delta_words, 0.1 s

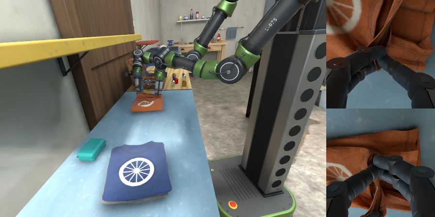R -169 328 943, 1 96 -28, 9 28 96, 0, tips 0 -4 144, 12 0 144, -12 5 147. L -53 329 913, -17 99 1, -6 -2 100, 0, tips 0 4 146, 12 -2 146, -12 -10 147. Base. Camera 389, -3 43 90, 100 6 0

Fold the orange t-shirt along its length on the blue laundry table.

R left 1 down 1 away 4t500522487i500487493m500479489 L down 2 away 4t500488494i500506497m500511496 B500500500
